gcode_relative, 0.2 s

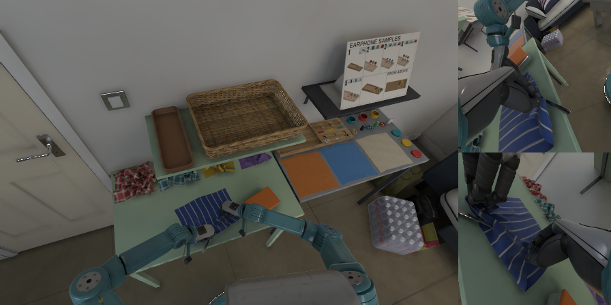R 509 -65 34, 9 7 -99, 82 57 11, 9, tips 15 35 124, 21 60 126, 4 58 125. L 425 57 54, 1 -3 -100, -22 98 -3, 0, tips 14 -43 123, 20 -56 125, 3 -52 124. Base. Camera 156 110 1095, 53 -23 -81, -32 -95 6

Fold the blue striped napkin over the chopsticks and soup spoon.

T1 G91 G1 X0.3 Y-3.7 Z-0.8 A-0.9 B1.2 C0.5 S15.6
T1 M100 (thumb) 0.0 -2.2 0.0
T1 M100 (index) 0.0 2.6 -0.6
T1 M100 (middle) 0.0 2.6 -0.1
